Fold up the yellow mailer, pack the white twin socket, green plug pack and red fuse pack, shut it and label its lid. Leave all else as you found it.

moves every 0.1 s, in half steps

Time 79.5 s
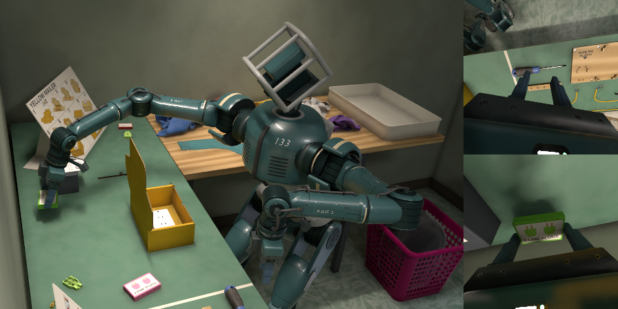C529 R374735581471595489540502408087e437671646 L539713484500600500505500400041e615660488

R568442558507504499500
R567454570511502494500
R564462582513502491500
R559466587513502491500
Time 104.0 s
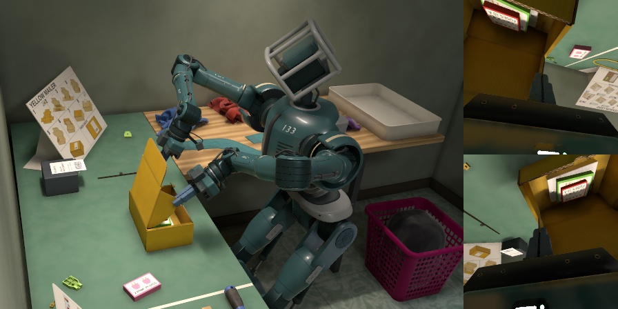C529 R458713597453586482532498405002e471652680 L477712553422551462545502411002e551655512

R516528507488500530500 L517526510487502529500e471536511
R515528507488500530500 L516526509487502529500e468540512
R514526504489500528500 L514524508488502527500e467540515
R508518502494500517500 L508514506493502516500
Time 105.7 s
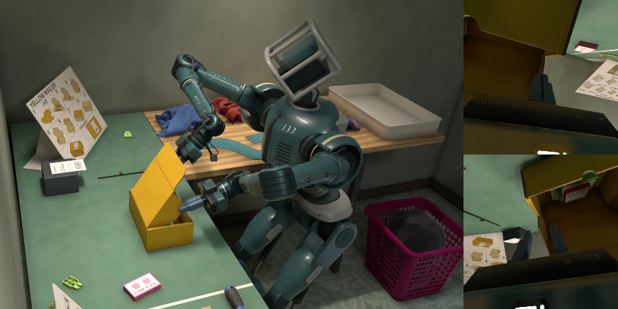C529 R465714604434570473535497406042e472652684 L481718555412526459543504410002e544664515

R486492551516474494500
R481494551517470492500
R480492544517470492513 L500500500
R478486534518470495500
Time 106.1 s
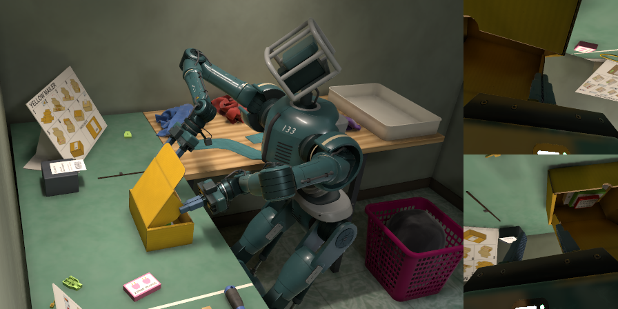C529 R462712614443576469552504415060e477653704 L480718555413526459543504410002e544665515

R475480517518468495500
R471472500519468493500
R469464490516470494500
R470462484516470494500
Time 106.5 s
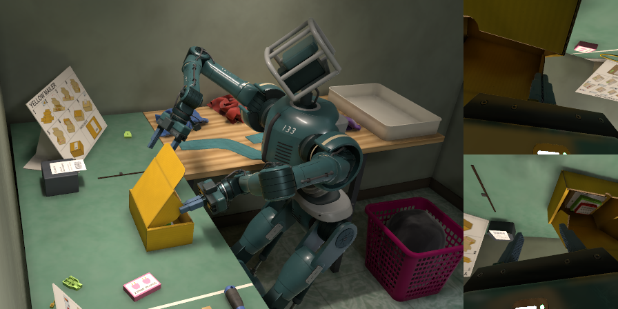C529 R455706616456583467573512433072e480652709 L480719555412526459543504410002e544665515

R468462483518468495500e498478479
R466464482518468495500
R471466478518470495500
R478472470516470494500
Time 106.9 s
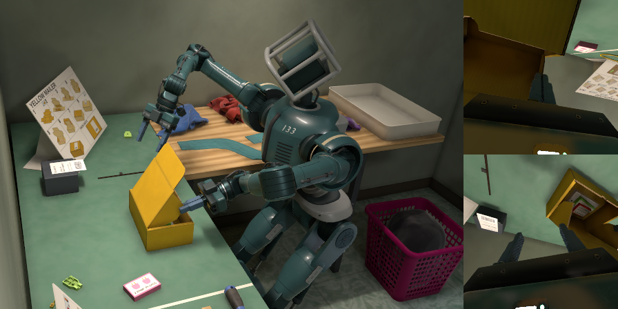C529 R448698612467589469587516454072e479648703 L480719555413526459543503410002e544665515

R484476462516468494500
R490480456518468495500
R491482452518470495500
R493482453516470494500
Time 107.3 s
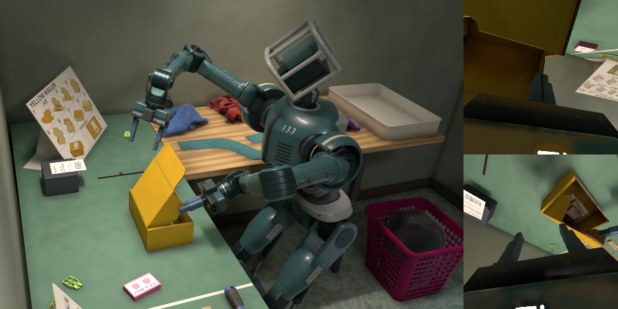C529 R446694603477594473595516475072e476646689 L480719555413527459543503410002e544665515

R499484453516468494500
R508488453516468494500e497488426
R516492455516470494500
R524496456518470495500
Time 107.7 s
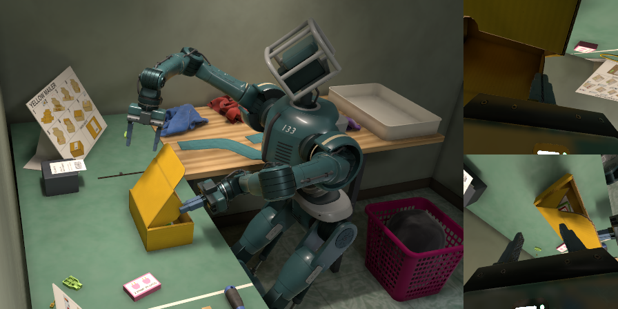C529 R447690592489598482599511503072e475644673 L481719555413526459543503410002e544665515

R528500458518470495500
R529498456516470494500
R529498456516470494500
R529500456516470494500
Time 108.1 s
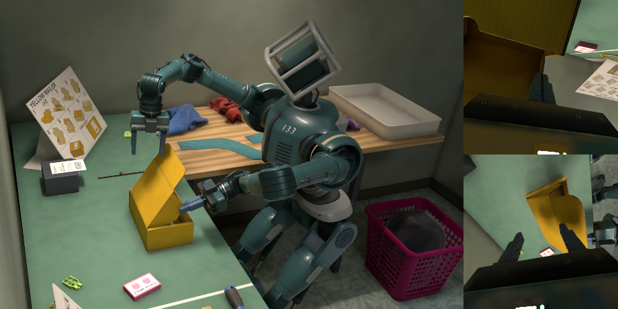C529 R454690582497600494596505527072e476644658 L480719555413527459543503410002e544665515

R530500459513476495500
R529498461508486497500e521498446
R520498470e518494466
R508498486
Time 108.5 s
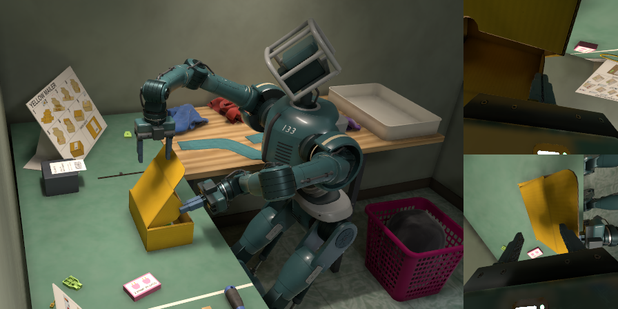C529 R460690574500600500592500539072e480645646 L481719555413526459543503410002e544665515

R501500498
hold
hold
R506512505
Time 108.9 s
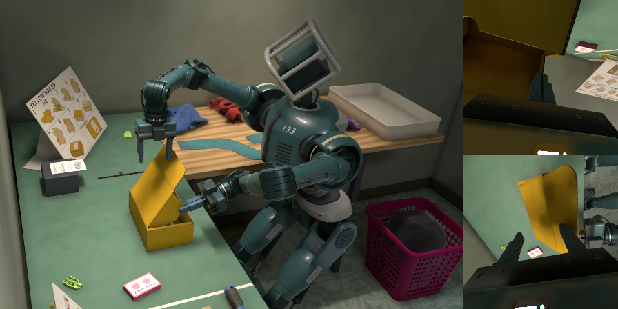C529 R460690574500600500592500539072e480645645 L481719555413527459543503410002e544665515

R514522508500498500500
R516524509
R518524508
R518530508
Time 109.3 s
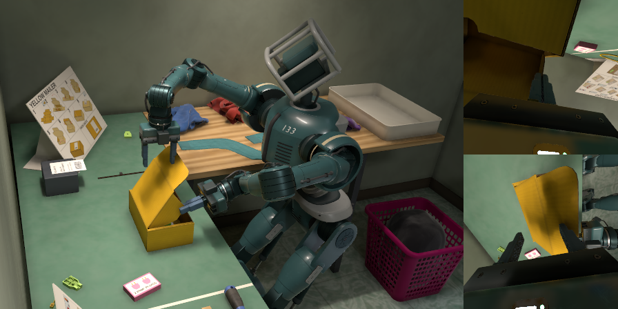C529 R463694575500600500592501539072e479645649 L481719555412526459543503410002e544665515

R518536508
R520542509
R521544507
R512546503500500500500e493510506
